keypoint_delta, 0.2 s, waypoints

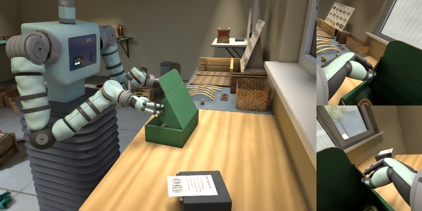R -1 333 857, 93 33 17, 18 -1 -98, 0, tips 17 31 104, 24 45 106, 2 44 105. L 74 329 1049, 59 34 -73, -78 1 -63, 2, tips 15 -35 105, 18 -50 107, 3 -48 106. Base. Camera 1279, -1 35 94, 100 2 0

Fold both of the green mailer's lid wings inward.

R489528504503491501502491510t498519492i492484493m502491496 L487528504500490495494490489t500481491i498521491m501509496 B500500500
